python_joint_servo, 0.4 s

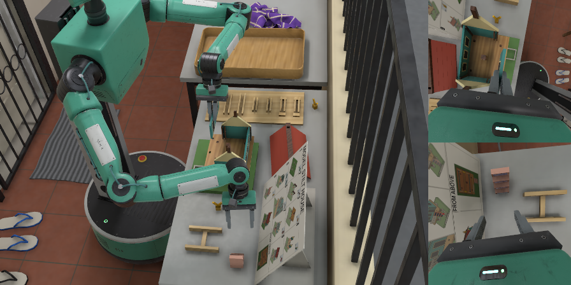R joints 55 40 -59 79 -138 96 101, 693 -388 91, 12 -34 -93, -95 -32 0, 66. L joints 78 21 -80 111 -102 79 10, 487 -66 244, 6 -35 -94, -98 -19 0, 5. Torso joints 660. Base. Camera 1069 -1310 1595, -29 61 -74, 94 34 -8
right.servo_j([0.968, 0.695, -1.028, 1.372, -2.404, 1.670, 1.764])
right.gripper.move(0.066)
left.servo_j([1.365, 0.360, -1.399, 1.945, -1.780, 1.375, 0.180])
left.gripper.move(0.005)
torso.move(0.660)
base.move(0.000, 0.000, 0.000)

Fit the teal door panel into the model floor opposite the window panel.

right.servo_j([0.968, 0.694, -1.028, 1.374, -2.404, 1.671, 1.765])
left.servo_j([1.387, 0.205, -1.400, 1.743, -1.782, 1.365, 0.132])
left.gripper.move(0.000)
